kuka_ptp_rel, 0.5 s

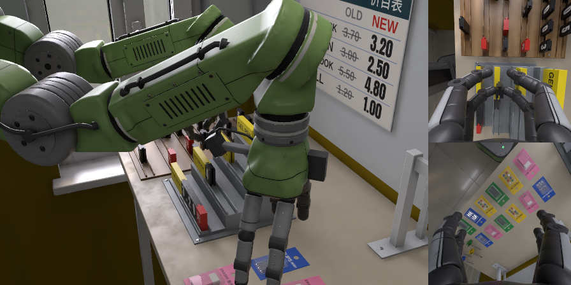R joints 49 -23 85 56 107 163 24, 337 -491 1051, 0 0 -100, 83 56 0, 126, tips 18 -74 147, 18 74 147, -18 74 147, -18 -74 147. L joints -37 17 37 52 102 149 -43, 506 -37 978, 6 29 -95, 97 -22 0, 23, tips 19 19 147, 18 -20 146, -18 -12 145, -18 13 145. Torso joints 808. Base. Camera 30 -834 1429, 48 75 -46, 84 -55 -2

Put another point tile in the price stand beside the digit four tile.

R: PTP_REL {A1 -0.12, A2 -0.27, A3 0.22, A4 0.11, A5 -0.11, A6 0.07, A7 0.03}
L: PTP_REL {A1 -7.30, A2 9.91, A3 -9.19, A4 -4.04, A5 3.69, A6 -2.94, A7 10.72}
L: GRIP(23.0)
